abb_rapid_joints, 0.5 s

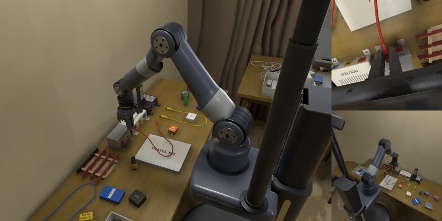R joints 6 48 83 0 49 -6, 541 -52 141, 0 0 -100, 0 100 0, 11. Torso joints 565. Base. Camera -10 667 894, 35 -72 -60, -91 -41 -4
MoveAbsJ [6.3,47.6,83.2,0.0,49.3,-6.5], vmax, fine, tool0;
g_MoveTo 11.3;
Set_torso [564.6];
Set_base [0.0,0.0,0.0];

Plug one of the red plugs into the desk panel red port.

MoveAbsJ [3.3,60.0,80.2,0.2,39.8,-3.7], vmax, fine, tool0;
g_MoveTo 0.1;
